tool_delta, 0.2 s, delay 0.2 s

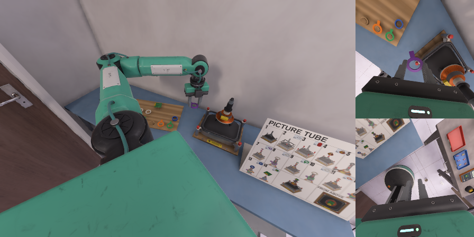R 493 304 -124, 1 100 0, 65 -1 -76, 18. L 90 423 500, 0 100 0, 99 0 16, 42. Base. Head 59 47. Camera 644, 0 73 68, 100 0 0

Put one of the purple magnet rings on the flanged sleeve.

R500500500 L472585445500500470490 B500500500 E499500
